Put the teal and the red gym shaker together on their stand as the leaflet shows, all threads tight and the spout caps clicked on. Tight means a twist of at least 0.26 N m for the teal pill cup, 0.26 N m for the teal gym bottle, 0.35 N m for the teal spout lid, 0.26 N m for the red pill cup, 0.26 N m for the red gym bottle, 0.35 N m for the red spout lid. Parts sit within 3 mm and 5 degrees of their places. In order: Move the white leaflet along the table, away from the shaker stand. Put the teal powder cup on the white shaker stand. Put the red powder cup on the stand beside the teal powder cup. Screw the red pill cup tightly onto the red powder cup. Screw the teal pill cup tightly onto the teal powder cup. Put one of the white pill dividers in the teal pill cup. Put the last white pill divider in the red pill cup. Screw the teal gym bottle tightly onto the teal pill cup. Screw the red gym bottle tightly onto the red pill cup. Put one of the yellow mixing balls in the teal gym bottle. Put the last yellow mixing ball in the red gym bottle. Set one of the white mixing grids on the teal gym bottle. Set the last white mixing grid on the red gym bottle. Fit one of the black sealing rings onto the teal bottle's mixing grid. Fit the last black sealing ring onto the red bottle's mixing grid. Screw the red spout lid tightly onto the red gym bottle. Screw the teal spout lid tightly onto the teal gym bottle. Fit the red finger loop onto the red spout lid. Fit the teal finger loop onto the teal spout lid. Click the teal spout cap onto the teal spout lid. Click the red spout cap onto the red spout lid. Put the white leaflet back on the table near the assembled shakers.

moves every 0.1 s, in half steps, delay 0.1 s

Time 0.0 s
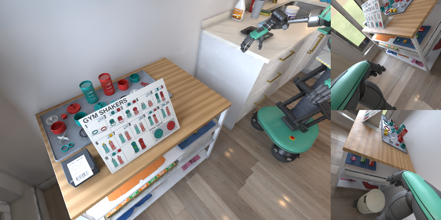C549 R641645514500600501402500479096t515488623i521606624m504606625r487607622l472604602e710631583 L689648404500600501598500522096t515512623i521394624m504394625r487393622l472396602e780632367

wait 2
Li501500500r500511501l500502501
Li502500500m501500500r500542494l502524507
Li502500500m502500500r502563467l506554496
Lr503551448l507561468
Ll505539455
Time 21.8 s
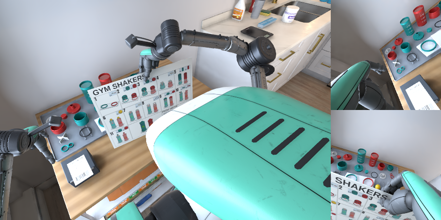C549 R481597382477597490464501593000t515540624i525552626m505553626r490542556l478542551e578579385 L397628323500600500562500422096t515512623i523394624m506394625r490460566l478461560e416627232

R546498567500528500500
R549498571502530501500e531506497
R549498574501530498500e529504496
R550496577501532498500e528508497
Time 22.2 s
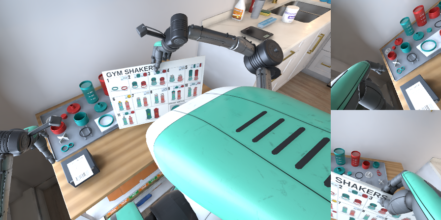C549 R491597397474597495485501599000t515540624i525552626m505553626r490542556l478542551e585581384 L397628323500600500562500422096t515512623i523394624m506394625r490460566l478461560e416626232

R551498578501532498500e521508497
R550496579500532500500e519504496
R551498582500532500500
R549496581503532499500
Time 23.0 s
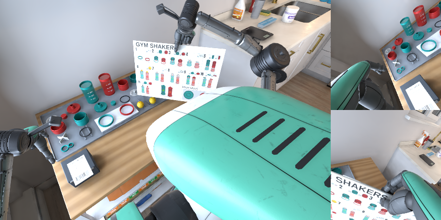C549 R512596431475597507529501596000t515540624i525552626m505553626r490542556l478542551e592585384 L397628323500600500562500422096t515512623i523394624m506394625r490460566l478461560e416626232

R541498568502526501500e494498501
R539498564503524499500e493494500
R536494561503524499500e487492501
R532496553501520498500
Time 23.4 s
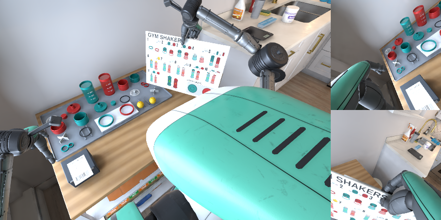C549 R522597448477597512549501587000t515540624i523552625m508552625r490543556l478542551e590584384 L397628323500600500562500422096t515512623i523394624m506394625r490460566l478461560e416626232

R528496548501518498500
R524498540502514501500
R519498529502512501500
R513498521501508498500
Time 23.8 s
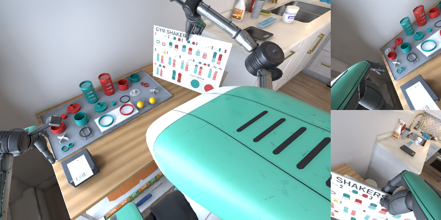C549 R528597458479597514560501580000t515540624i523552625m508552625r490543556l478542551e587584385 L397628323500600500562500422096t515512623i523394624m506394625r490460566l478461560e416626232

R507496512501504498500
R504496505
hold
hold
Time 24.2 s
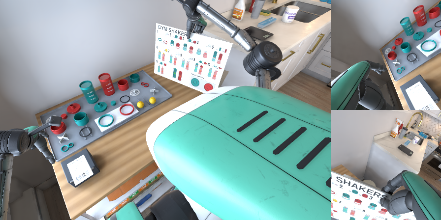C549 R529596461480597515562500578000t515540624i523552625m508552625r490543556l478542551e585584385 L397628323500600500562500422096t515512623i523394624m506394625r490460566l478461560e416626232

hold
R499498497500502500500
hold
B504500500
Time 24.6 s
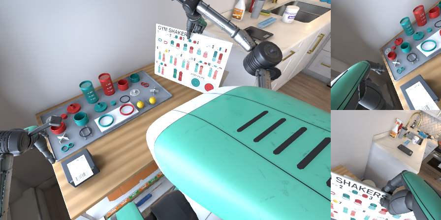C549 R529597461480597515563501578000t515540624i523552625m508552625r490543556l478542551e585584385 L397628323500600500562500422096t515512623i523394624m506394625r490460566l478461560e416626232

B511501499
R498498503 B518502498
B524502498
B530502498
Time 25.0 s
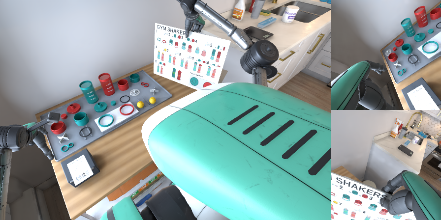C549 R528596463480597516563501578000t515540624i523552625m508552625r490543556l478542551e582584388 L395628326500600500562500421096t515512623i523394624m506394625r490460566l478461560e413626236

B534503497
B535503497
B534503497
Rt504521491i498490496 B532502498
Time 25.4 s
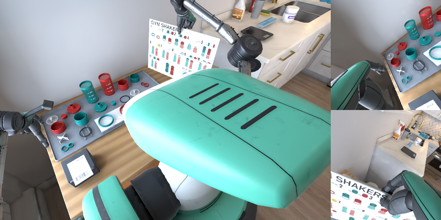C549 R519597475480597516564501577000t515540624i523552625m508552625r490543556l478542551e574584398 L385628338500600500561500421096t515512623i523394624m506394625r490460566l478461560e403626247

B529502498
B524502498
B518502498
B510501499
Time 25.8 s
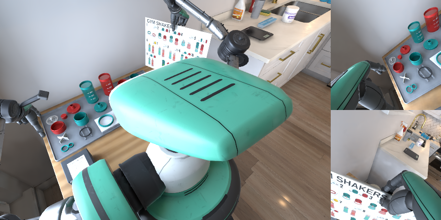C549 R511597485480597516564501577000t515540624i524552626m508552625r490543556l478542551e566584407 L376628349500600500561499420096t515512623i523394624m506394625r490460566l478461560e394626257

R504494493
hold
hold
hold
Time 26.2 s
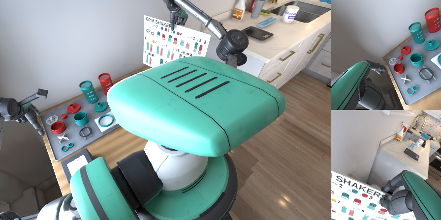C549 R510596485480597516564500577000t515540624i524552626m508553625r490543556l478542551e564584409 L376628350500600500560500420096t515512623i523394624m506394625r490460566l478461560e392626259

hold
hold
hold
hold
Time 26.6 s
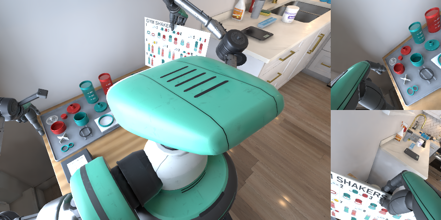C549 R510597486480597516564501577000t515540624i524552626m508552625r490543556l478542551e564584409 L375628350500600500560500420096t515512623i523394624m506394625r490460566l478461560e392626259

R498500499500506500500
R493506503502512501500
R490522505500520500500
R488538507500524500500
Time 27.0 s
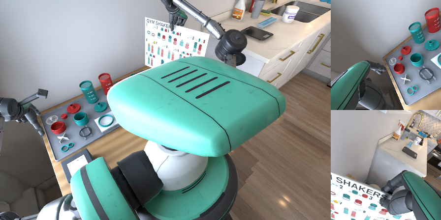C549 R509598486481597517569501573000t515540624i524552626m508553625r490543556l478542551e563584409 L376628350500600500560500420096t515512623i523394624m506394625r490460566l478461560e392626259

R490552508500526500500
R493562507500522500500
R501566510499514502500
R510566511497508505500
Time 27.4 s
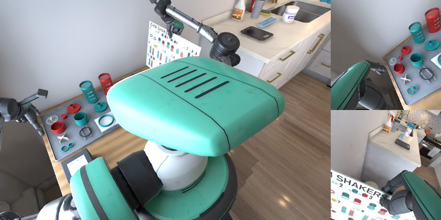C549 R507611488484597520580501560000t515540624i524552626m508553625r490543556l478542551e558587411 L375628350500600500560500420096t515512623i523394624m506394625r490460566l478461560e392626259

R522560517494504510500e522520500
R533552523490500512500
R539536528489500514500
R544526531488500516500
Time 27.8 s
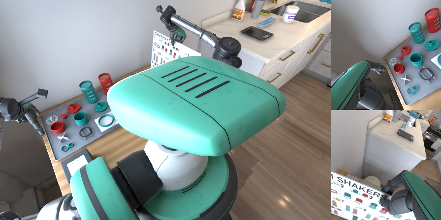C549 R513624492477596514581510557000t515540624i524552626m508552625r490543556l478542551e562592412 L376628350500600500560500420096t515512623i523394624m506394625r490460566l478461560e392626259

R543520533486500517500
R543520533486500517500
R538520529489500517500
R533522523490500515500
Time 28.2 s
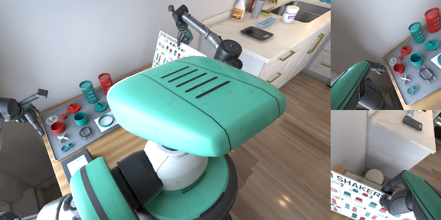C549 R520628498467594506579525556000t516540624i524552626m508552625r490543556l478542551e563595412 L376628350500600500560500420096t515512623i523394624m506394625r490460566l478461560e392626259

R522518517492500509500
R512514510494500506500
R504508505
hold
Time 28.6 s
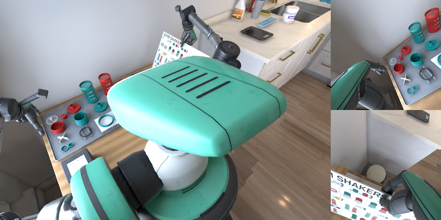C549 R526631503458591501577535554000t516540624i524552626m508552625r490543556l478542551e562596412 L376628350500600500560500420096t515512623i523394624m506394625r490460566l478461560e392626259

hold
R500498500
hold
hold
hold
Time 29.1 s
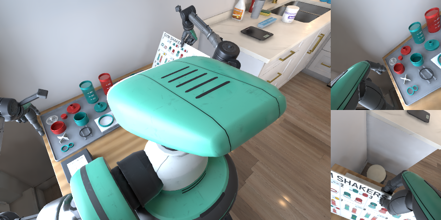C549 R526632503458591500577535554000t516540624i524552626m508552625r490543556l478542551e562596412 L376628350500600500560500420096t515512623i523394624m506394625r490460566l478461560e392626259

hold
Rt503514495i498494497m498492496
Rt501503499i500498499m499498499
Rt500499500i500501500m500501500
Rt500499500i500501500m501501500
R500500500t500498500i500502500m501502500
Rt500498500i500502500m500502500
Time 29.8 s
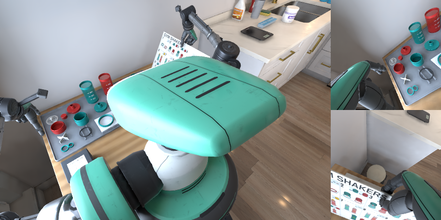C549 R526631503459591500577535554002t516538624i525554626m508555625r490543556l478542551e562596412 L376628350500600500560500420096t515512623i523394624m506394625r490460566l478461560e392626259

Rt500493500i500509500m500507499r500499502l500499501
Rt500488500i500514499m500514499r500497503l501497503
Rt500484500i499519499m499518499r500498506l500499504
Rt500484500i499516499m498521498r500499504l501498504
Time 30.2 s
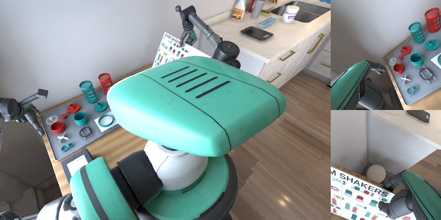C549 R526632503459591500577535554022t515529624i525565625m508566625r490541558l478540553e561596412 L376628350500600500560500420096t515512623i523394624m506394625r490460566l478461560e392626259

Rt500490500i499509500m498512500l501499506
Rm499503501r500500502l501499504
Rr500500502
Rm500497501r500500502l500500501
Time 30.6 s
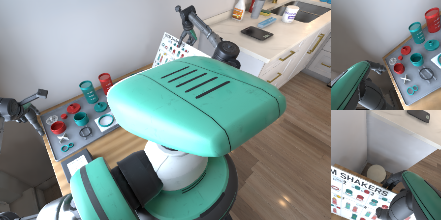C549 R526632503459591500577535554047t515517624i524578625m506581624r490540562l479539558e561596412 L376628350500600500560500420096t515512623i523394624m506394625r490460566l478461560e392626259

R501494498r500500502l500500501
R499482497r500500502
R497468498r500500502
R497456498
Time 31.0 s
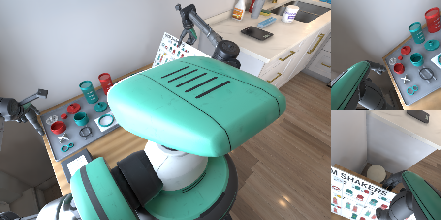C549 R526629503458591500577535554046t515516624i524578625m506578625r490540565l478539559e561596412 L376628350500600500560500420096t515512623i523394624m506394625r490460566l478461560e392626259

R498450499
R500452500
R500458500
R500470500
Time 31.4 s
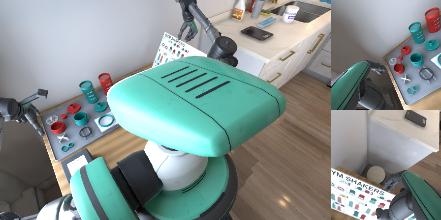C549 R526619503458591500577535554046t515516624i524578625m506578625r490540566l478539559e557591412 L376628350500600500560500420096t515512623i523394624m506394625r490460566l478461560e392626259

R500482500
R500492500
hold
hold
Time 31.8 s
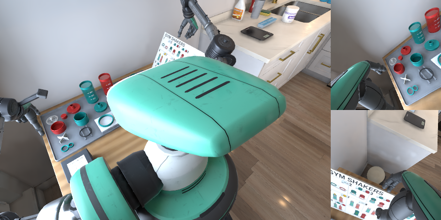C549 R526616503459591500577535554046t515516624i524578625m506578625r490540566l478539559e554589412 L376628350500600500560500420096t515512623i523394624m506394625r490460566l478461560e392626259

hold
B500494500
B500483501
B500474503
B500473503
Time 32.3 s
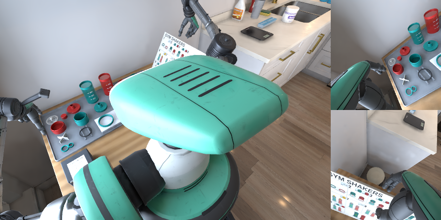C549 R527615504459591501577534554046t515516624i524578625m506578625r490540566l478539559e557589414 L377629351501600500561500420096t515512623i523394624m506394625r490460566l478461560e395626261

B500480502
hold
hold
hold
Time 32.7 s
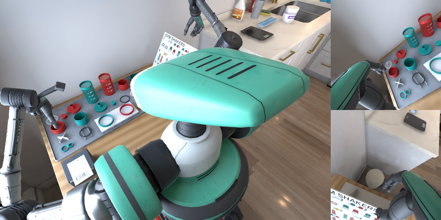C549 R535617511458591500576535554046t515516624i524578625m506578625r490540566l478539559e563589419 L385628357500600499561500421096t515512623i523394624m506394625r490460566l478461560e402626265

hold
hold
hold
hold
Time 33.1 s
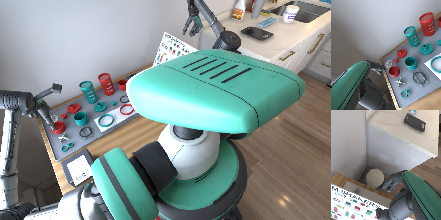C549 R533616510458591500576535554046t515516624i524578625m506578625r490540566l478539559e562589419 L384628356500600500561500421096t515512623i523394624m506394625r490460566l478461560e402626265

hold
hold
hold
R495496497500496500500
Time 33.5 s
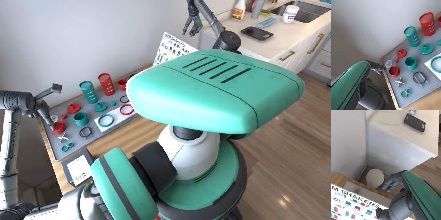C549 R533616509459591500576535554046t515516624i524578625m506578625r490540566l478539559e562589419 L384628356500600500561500421096t515512623i523394624m506394625r490460566l478461560e402626265

R482492491499490497500
R466490483501476491500
R452490478503462488500
R441496473503452488500
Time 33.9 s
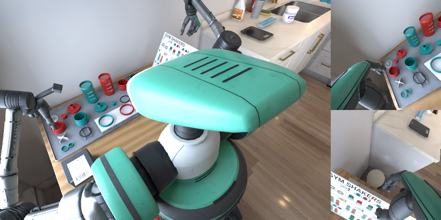C549 R528614507463593495570531564046t515516624i524578625m506578625r490540566l478539559e562589419 L384628356500600500561500421096t515512623i523394624m506394625r490460566l478461560e402626265

R434504469503448485500
R429510466505446484500
R426510464507446486500
R427510462508448488500e506504502
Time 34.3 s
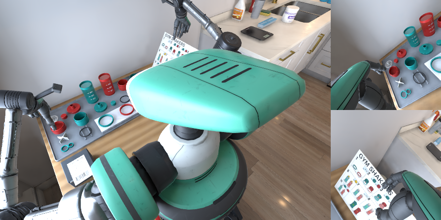C549 R514616500478597487543522588046t515516624i524578625m506578625r490540566l478539559e563590419 L384628356500600500561500421096t515512623i523394624m506394625r490460566l478461560e402626265

R427510462509448489500e504502501
R427512462511446490500e502504501
R427512462513446492500
R430514464513448492500
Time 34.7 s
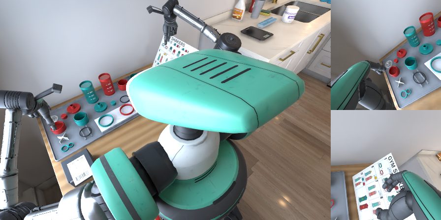C549 R500618493490599488511513599046t515516624i524578625m506578625r490540566l478539559e563591420 L384628356500600500561500421096t515512623i523394624m506394625r490460566l478461560e402626265

R435518465514448493500
R443518467512452496500
R455520473511460498500
R469520482507474500500
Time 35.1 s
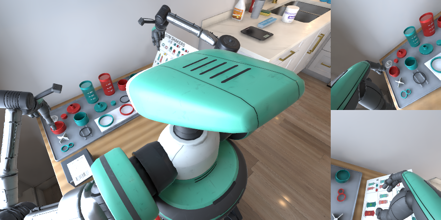C549 R486621485499600496473503596046t515516624i524578625m506578625r490540566l478539559e563594420 L384628356500600500561500421096t515512623i523394624m506394625r490460566l478461560e402626265

R480516490503488499500
R492508495500496500500
hold
hold
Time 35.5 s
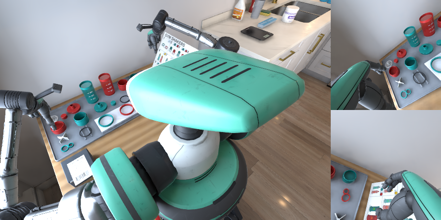C549 R481625483501600500461500592046t515516624i524578625m506578625r490540566l478539559e563596420 L384628356500600500561500421096t515512623i523394624m506394625r490460566l478461560e402626265

hold
hold
hold
R502498501
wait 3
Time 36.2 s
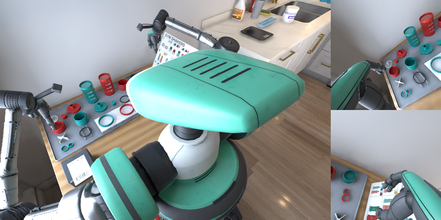C549 R481625483500600500462500592046t515516624i524578625m506578625r490540566l478539559e563596420 L384628356500600500561500421096t515512623i523394624m506394625r490460566l478461560e402626265

R500498500 L500498500
hold
R500498500e502502501 L501498498e497508505
R500498500e501508503 L501498498e493514510
R500498500e499516504 Le490520515
Re498518506 Le491520518
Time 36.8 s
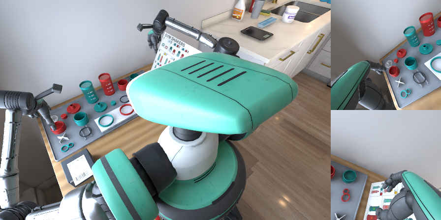C549 R481625483500600500462500592046t515516624i524578625m506578625r490540566l478539559e563596421 L384628356500600500561500421096t515512623i523394624m506394625r490460566l478461560e401628266

Re497522508 Le490524520
R501494498502500501500e496524507 Le487526523
Re495530508 L501498498e485530526
Re492530509 Le485530531
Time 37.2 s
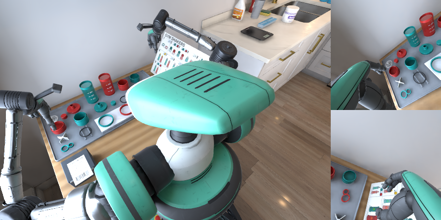C549 R481624483500600500462500592046t515516624i524578625m506578625r490540566l478539559e563601422 L384628356500600500561500421096t515512623i523394624m506394625r490460566l478461560e399633270

Re490530508 Le484530532
Re489530510 Le484530532
Re487532508 Le484530535
Re487530508 Le485528533
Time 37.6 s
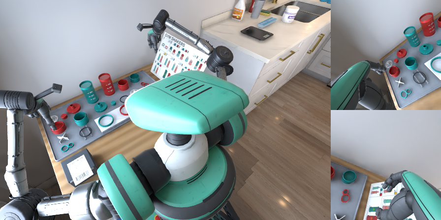C549 R481624483500600500462500592046t515516624i524578625m506578625r490540566l478539559e561608424 L384628356500600500561500421096t515512623i523394624m506394625r490460566l478461560e395640277

Re487528508 Le486524529
Re486528507 Le486514517
Re486528507 L501500498e485504505
R500500500e483530508 L501500498e486504503
